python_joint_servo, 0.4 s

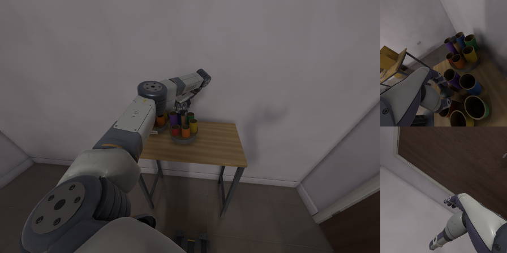R joints 28 36 -13 143 -7 -76 131, 536 -245 412, 88 47 11, 46 -89 5, 96, tips 15 -12 123, 21 106 124, 4 106 125, -13 107 122, -28 104 102. L joints 99 39 -107 40 76 -114 130, 599 529 200, 0 1 -100, 72 -69 -1, 28, tips 15 -24 124, 24 -67 125, 6 -67 126, -10 -40 66, -21 -39 59. Torso joints 701. Head 41 37. Camera 116 56 587, 61 52 -60, 65 -76 0
right.servo_j([0.492, 0.634, -0.220, 2.492, -0.120, -1.325, 2.278])
right.gripper.move(0.096)
right.move_thumb(0.015, -0.012, 0.123)
right.move_index(0.021, 0.106, 0.124)
right.move_middle(0.004, 0.106, 0.125)
right.move_ring(-0.013, 0.107, 0.122)
right.move_little(-0.028, 0.104, 0.102)
left.servo_j([1.730, 0.676, -1.873, 0.692, 1.319, -1.989, 2.277])
left.gripper.move(0.028)
left.move_thumb(0.015, -0.024, 0.124)
left.move_index(0.024, -0.067, 0.125)
left.move_middle(0.006, -0.067, 0.126)
left.move_ring(-0.010, -0.040, 0.066)
left.move_little(-0.021, -0.039, 0.059)
torso.move(0.701)
head.move(0.708, 0.644)

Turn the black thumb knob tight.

right.servo_j([0.499, 0.634, -0.221, 2.493, -0.117, -1.331, 2.276])
left.servo_j([1.849, 0.932, -1.931, 1.228, 1.159, -1.731, 1.907])
left.gripper.move(0.011)
left.move_thumb(0.016, -0.039, 0.121)
left.move_index(0.023, -0.062, 0.124)
left.move_middle(0.006, -0.060, 0.123)
left.move_ring(-0.010, -0.040, 0.063)
left.move_little(-0.020, -0.039, 0.056)
torso.move(0.700)
